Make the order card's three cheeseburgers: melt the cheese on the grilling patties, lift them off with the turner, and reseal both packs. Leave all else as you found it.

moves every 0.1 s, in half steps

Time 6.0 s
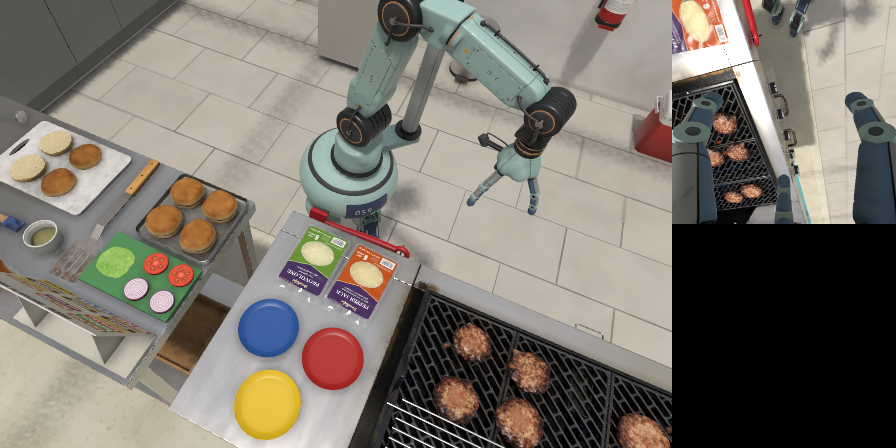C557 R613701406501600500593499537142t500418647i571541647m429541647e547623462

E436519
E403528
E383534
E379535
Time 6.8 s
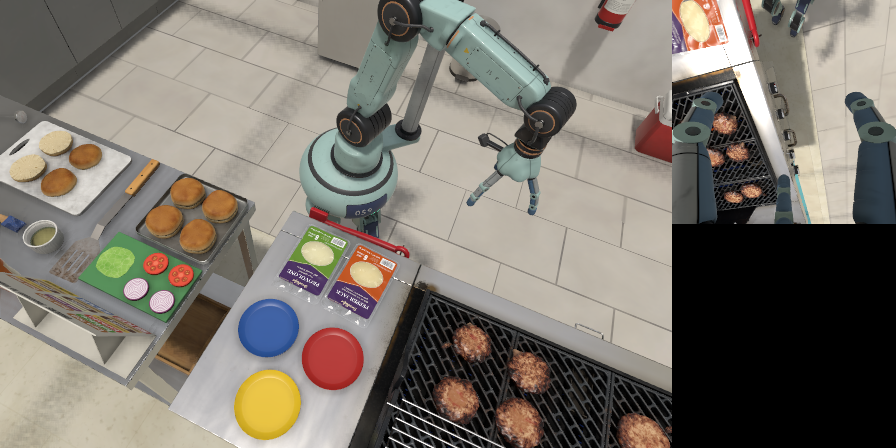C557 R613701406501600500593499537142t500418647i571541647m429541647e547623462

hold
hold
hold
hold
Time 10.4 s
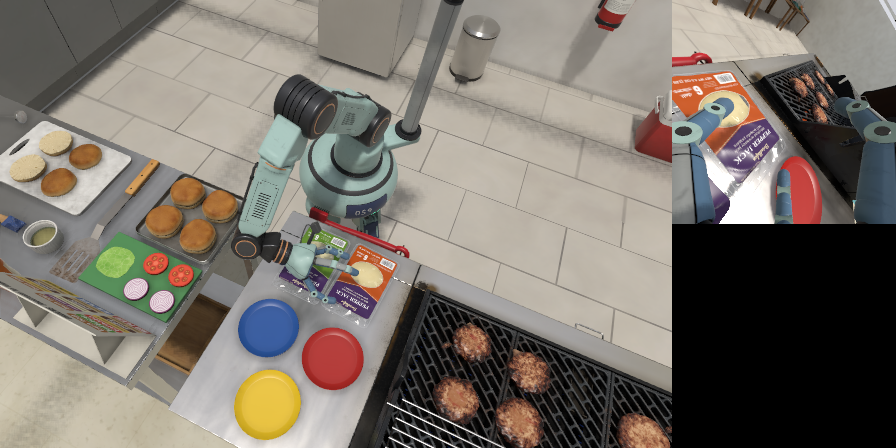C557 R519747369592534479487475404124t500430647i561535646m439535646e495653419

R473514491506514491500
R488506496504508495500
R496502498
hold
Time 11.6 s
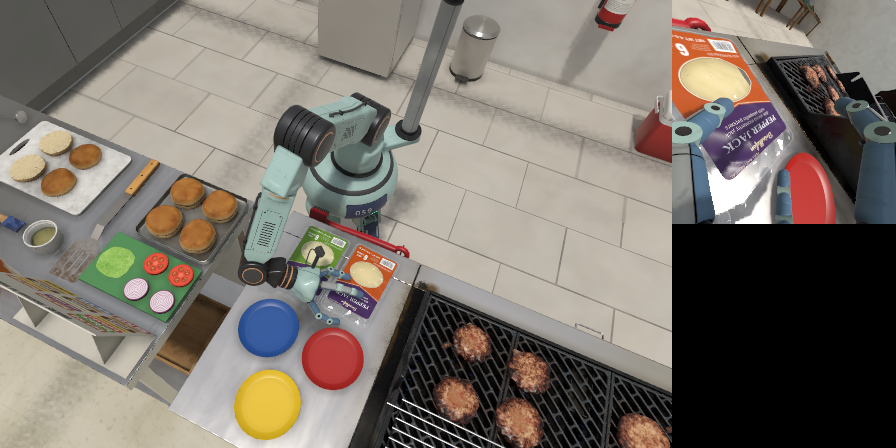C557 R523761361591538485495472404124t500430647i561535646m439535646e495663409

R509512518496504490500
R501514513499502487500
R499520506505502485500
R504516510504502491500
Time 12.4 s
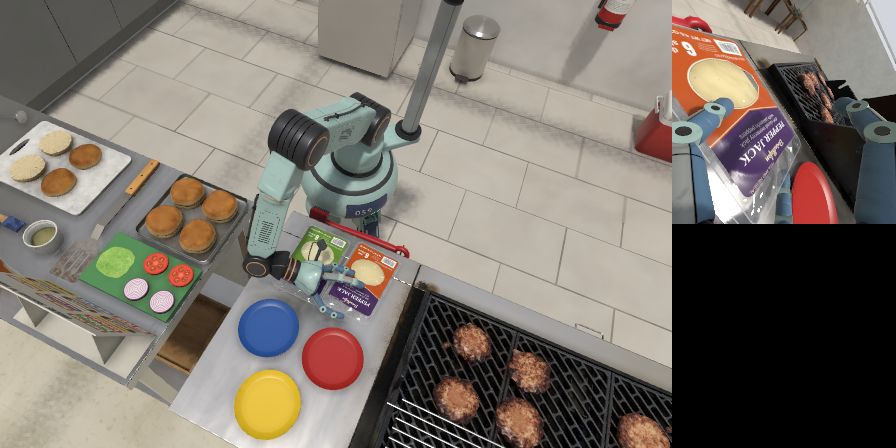C557 R526763367593529478491461408124t500430647i561535646m438535646e492666409

R502486511475500506500
R502488508475500506500m503501501
R502490503474500507500m506501502
R501492502472500508500t500498500m509500502
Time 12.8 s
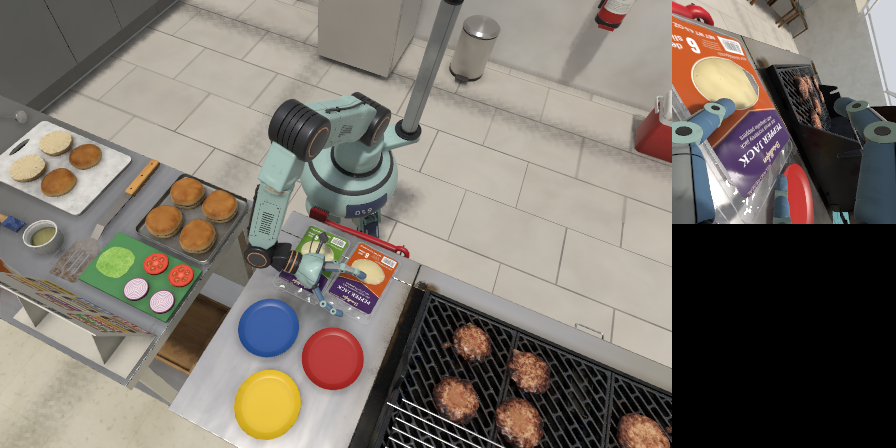C557 R526760369592529475493448415128t500432647i561535646m430535645e492662411

R501494502472500508500t500497500m512499503
R500494500470500509500m514499503
R498496497470500509500t500495499m517498503
R500500496475500509500t500498500i494497501m514498504
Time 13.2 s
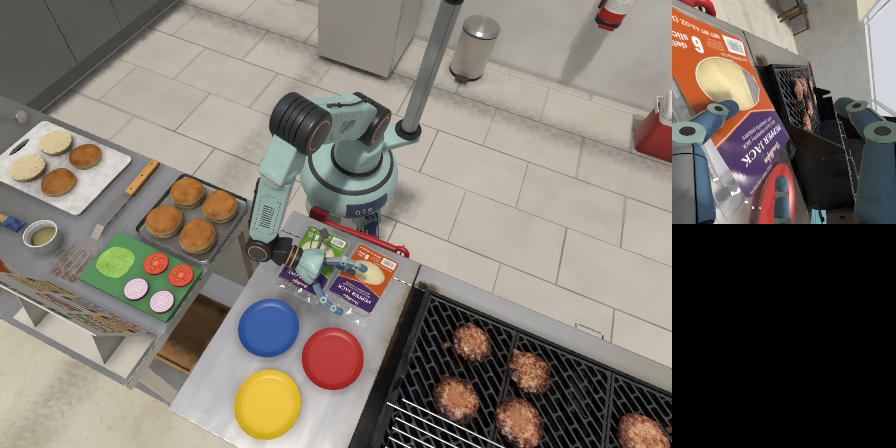C557 R526757370592528472495438422127t500436647i561535646m429537644e493660413

R499504494479500508500t500503501i487493502m520494505
Rt500508501i481489502m527489506
R499502494490500504500i486492501m527489506
R499492491506502499500t500499500i496498500m521492505
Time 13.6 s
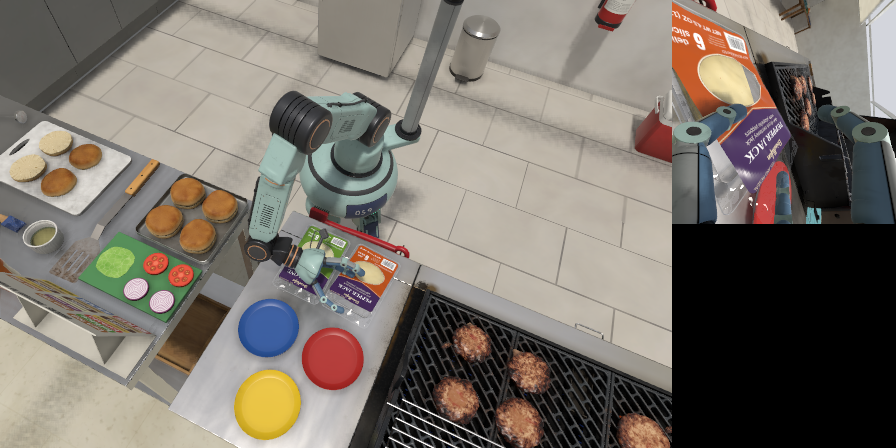C557 R526756369591529471495437422101t500445648i544525648m439534647e493659414

R502484492520502495500t500493500i505503500m512495503
R502478492527500495500t500496499i503502499m506497499
R500478493531500493500t500490498i514508498m493505497
R500480496528500492500t500491498i513508498m491505497
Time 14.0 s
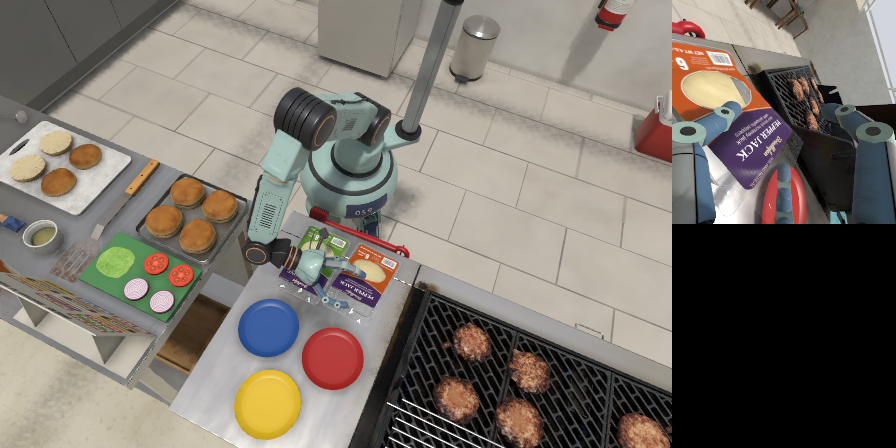C557 R526752368593529477492456411108t500436647i552530648m446531648e495657414

R501482497524500493500i512507499
R502490499514500496500t500496500
R500496500
hold
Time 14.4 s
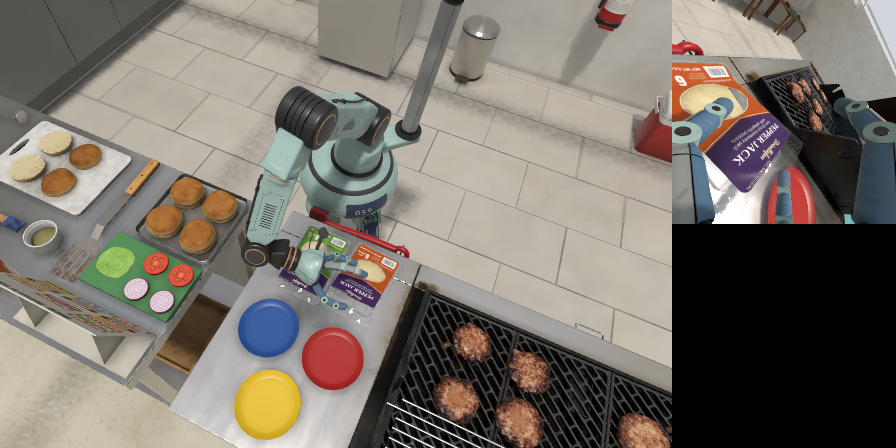C557 R526750368593529480491464407124t500430647i560535647m440534646e496656414

hold
R511476514500496500500
R521450530500492500500
R523430542500490500500
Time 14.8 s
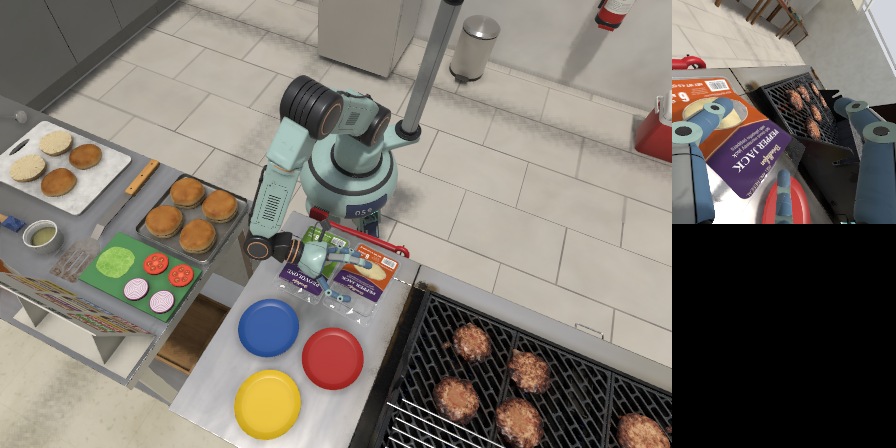C557 R529743372594529483494464407124t500430647i560535647m439535646e498652417

R522418547500488500500
R526418557500486500500
R532426563500484500500
R537436571502484499500
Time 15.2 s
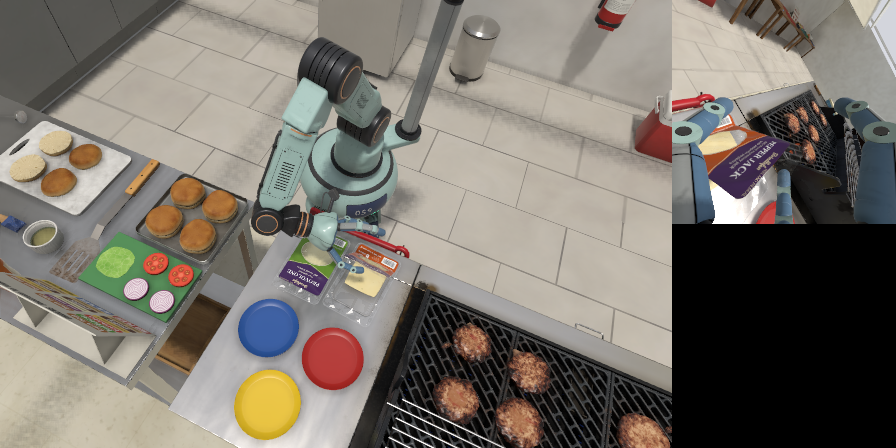C557 R535726385595530492504464407124t500430647i560535647m439535646e507639429

R541448578502486499500
R544462586499486498500
R545472588499484498500
R543474581502484499500
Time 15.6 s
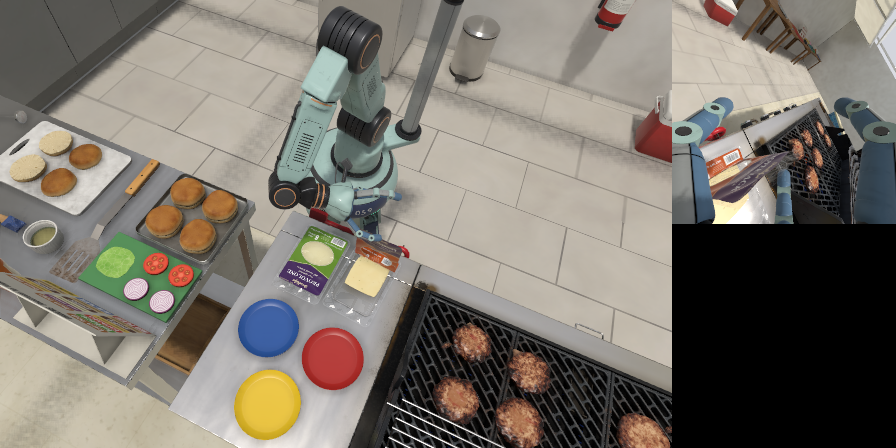C557 R544718404596529502513464408124t500430647i560535647m439535646e516630442

R537470571502486499500
R520458540
R501450506
R495468491
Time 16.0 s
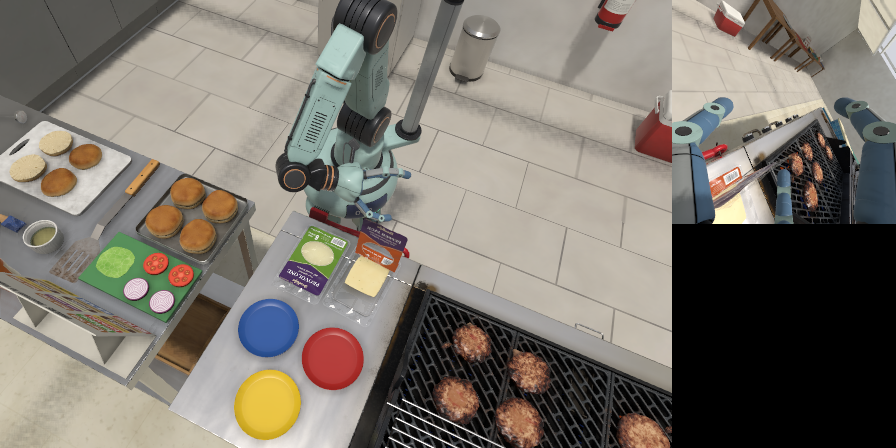C557 R548709411595529506517464408124t500430647i560535647m439535646e524625452

R497488495
hold
hold
R468500508502504499500
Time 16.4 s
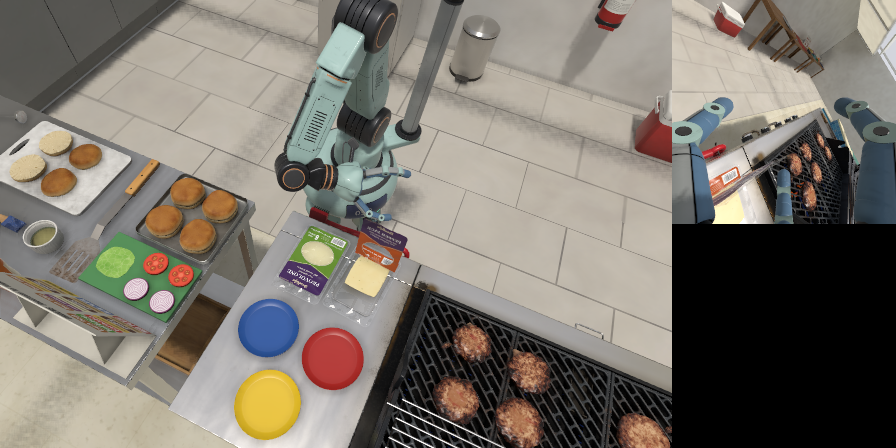C557 R547708411596529506517464408124t500430647i560535647m439535646e524625452

R433500518502510499500
R411502524504512500500
R404506524504514500500
R402518509504516500500
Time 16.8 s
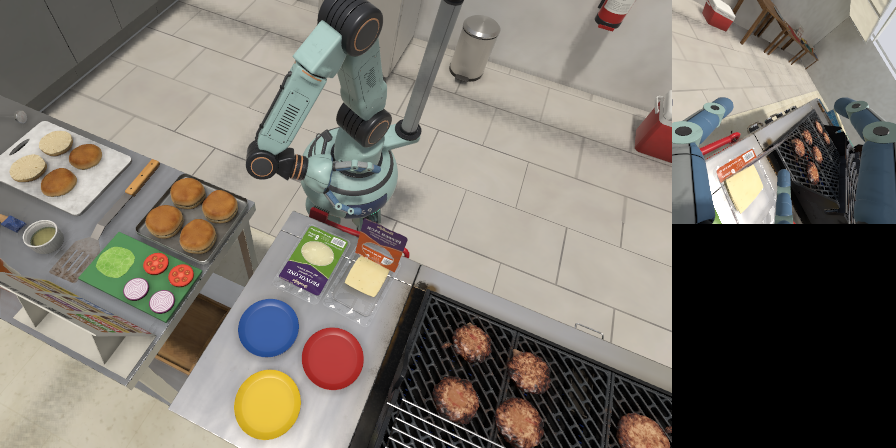C557 R530709414596528498508466406124t500430647i560535647m439535646e516626452

R406530492506516499500
R415544473506514499500
R426554456504514500500
R435560448504516500500
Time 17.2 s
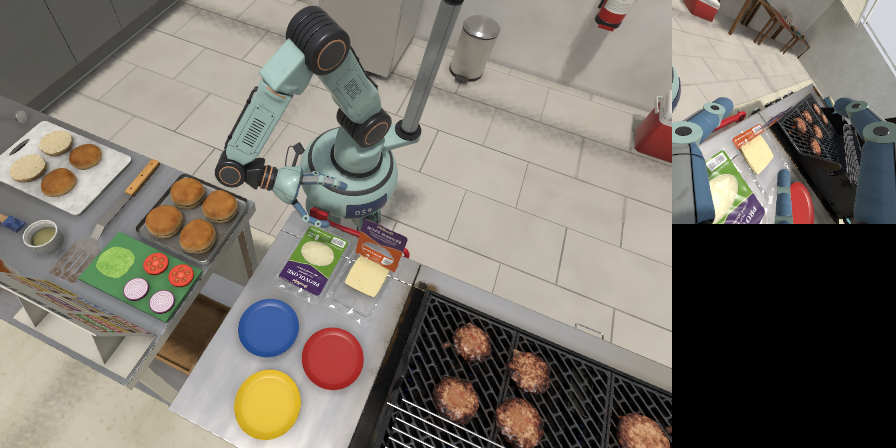C557 R510719408595527487496470405124t500430647i560535647m439535646e501633445

R441562442504516500500
R443564441504514502500
R443564441504516502500
R444562443504516500500
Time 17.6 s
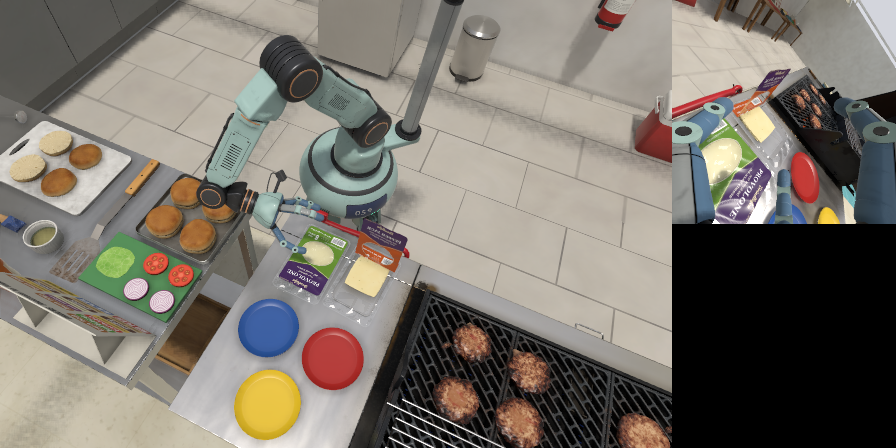C557 R498732395594528478486473405124t500430647i560535647m439535646e487644437

R443562441504516500500
R442564440504516500500
R444562443503516501500
R456550455503514501500
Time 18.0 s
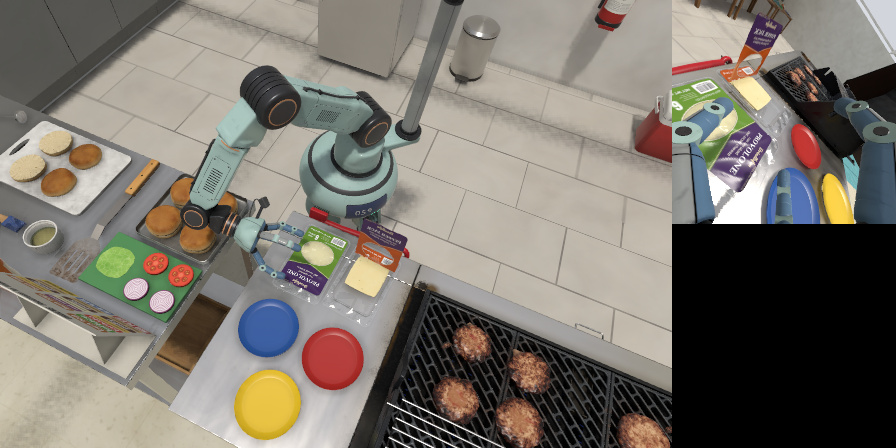C557 R486745383591528470476476406124t500430647i560535647m439535646e476658430

R470536467503510501500
R483520480
hold
R499502498
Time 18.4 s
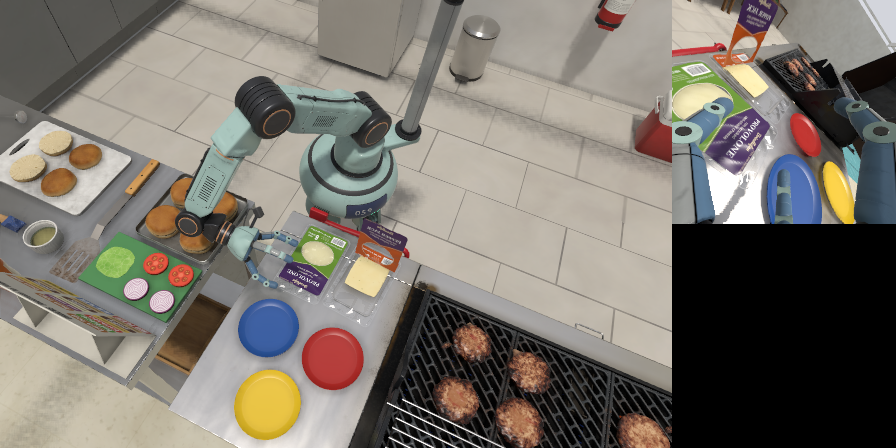C557 R483749379590528467473477406124t500430647i560535647m439535646e473663428

hold
hold
hold
R502514496498492504500
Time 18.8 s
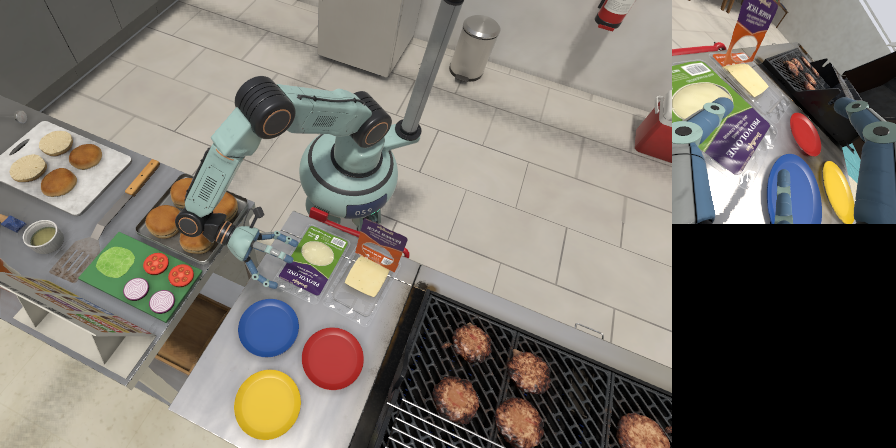C557 R483749379590528468474477406124t500430647i560535647m439535646e473663428

R505530492496484509500
R506538491497478511500
R507538493496476509500
R507540496497484507500
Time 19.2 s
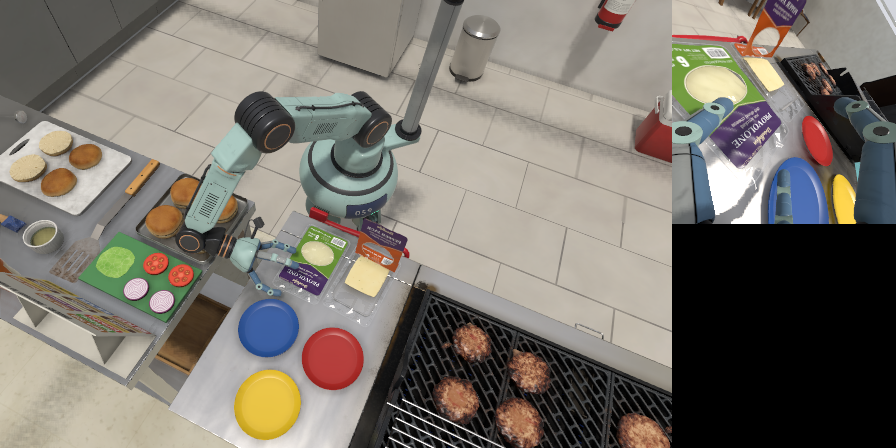C557 R484757378592534481491473404124t500430647i560535647m439535646e473669423

R504536502498494504500
R506522513496498498500
R508512521496502490500
R501514513501504486500
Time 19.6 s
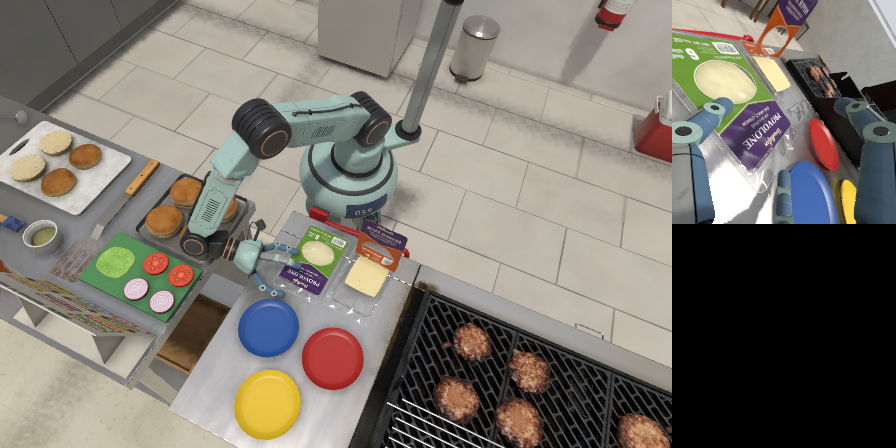C557 R486762381593530481490471405124t500430647i560535647m439535646e471673422

R498520504503502486500
R502518511
R510506520498500497500
R511496521486502504500
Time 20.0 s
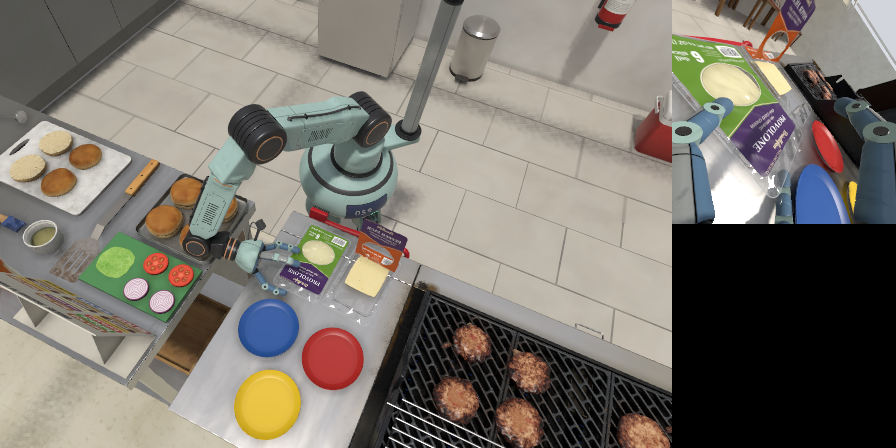C557 R486764383595525480488471405124t500430647i560535647m439535646e469677422

R506490517476502507500
R503486512472500508500
R502486508474500507500m501500501
R501488506475500506500m503501501
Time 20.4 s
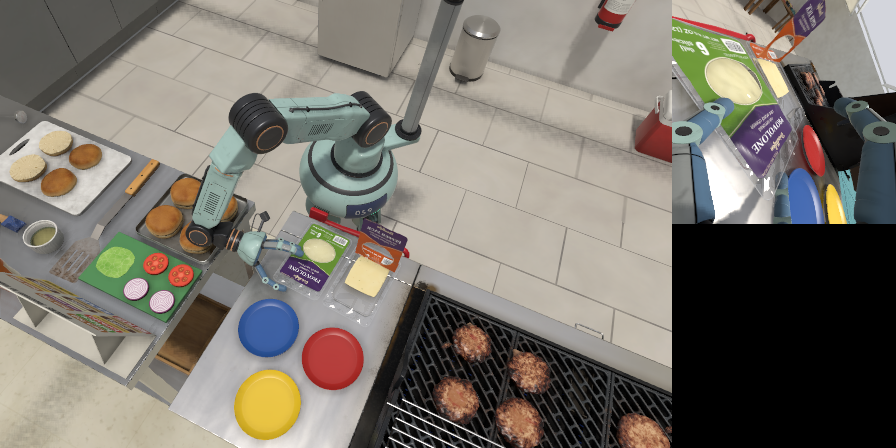C557 R487762386593526475489456411126t500430647i560535647m434534645e469672425

R500490504475500509500
R501492502473500510500m509500502
R501492502472500508500m511500503
R500494500470500509500m513499503
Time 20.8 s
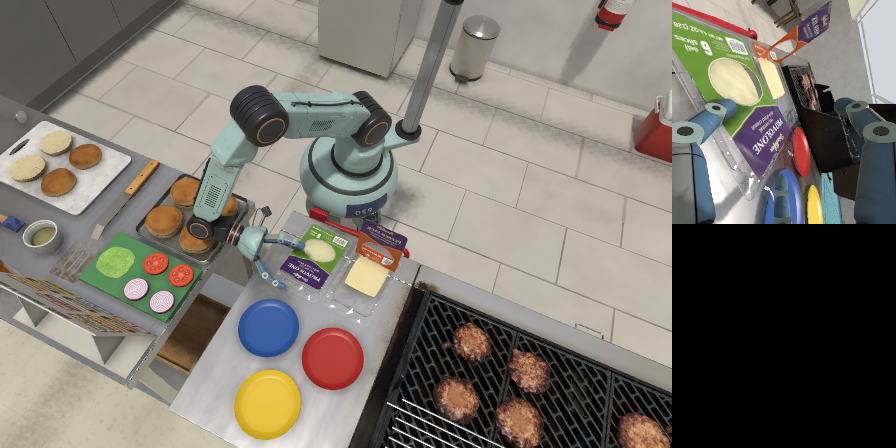C557 R487759388593526472491444418127t500433647i560535647m430536645e470669427

R498496497470500509500t500501500i495497501m513498503
R498500497474500507500t500505501i488493502m520493505
R500504496478500506500t500511501i480488502m529488505
R499504494485502507500t500511501i481489501m531486506
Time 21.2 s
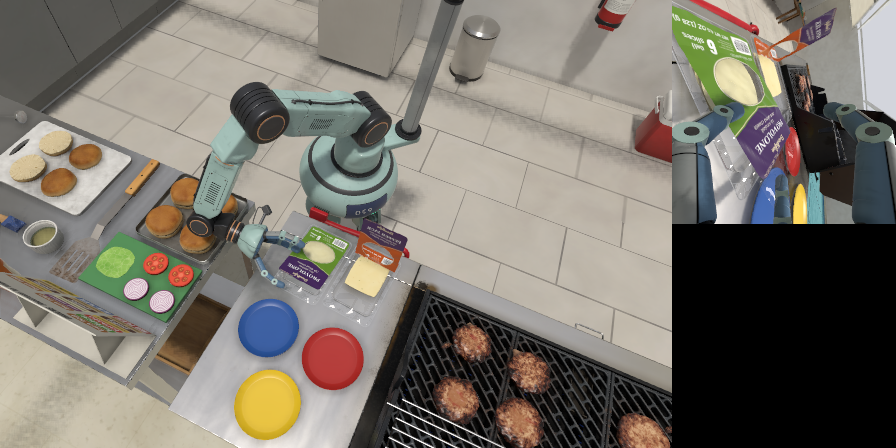C557 R487757388592525470493435425108t500445648i547527649m432536645e470667428

R500502493495502503500t500502500i492495500m525490505
R501494494508500498500t500493500i504502500m515494503
R499484494520500495500t500489500i510506500m507498502
R499478494528502492500t500493499i504502498m506498499
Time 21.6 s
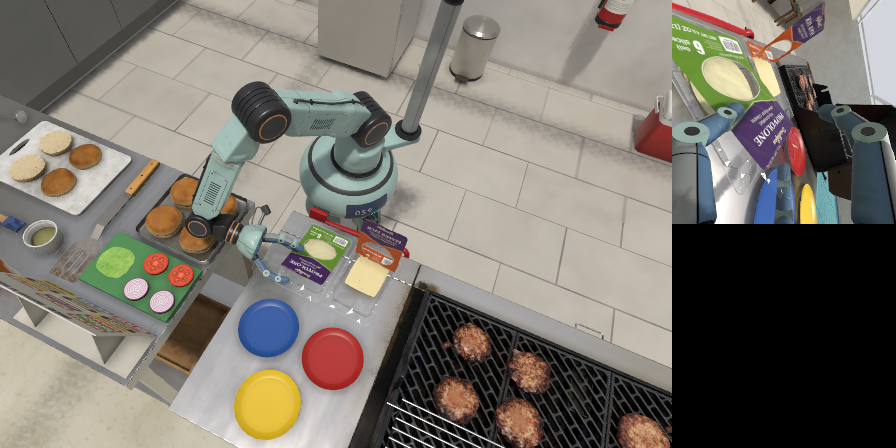C557 R487755386593526472491445417100t500440648i547527649m448530649e471666428

R499476494531502493500t500491499i512507498m494504498
R500480496528500492500t500491499i513508498m491505498
R501482497524500493500t500492499
R502490499516500495500m495503499
